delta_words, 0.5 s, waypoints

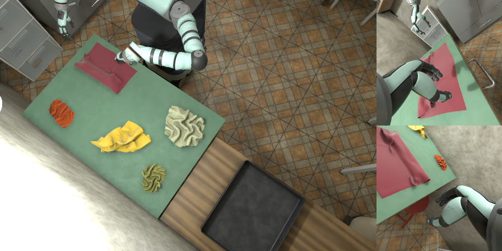R -643 1151 820, 0 100 0, -33 0 -94, 40, tips 12 13 105, 18 65 106, 4 66 105. L -342 1184 643, 0 100 0, 96 1 -29, 40, tips 13 -13 105, 18 -66 105, 3 -66 105. Base. Camera 1245, -1 97 25, 100 1 0

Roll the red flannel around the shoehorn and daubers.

R right 0 open 1t500500500 L right 25 down 18 near 14 cw 18 open 1t500500500 B500500500
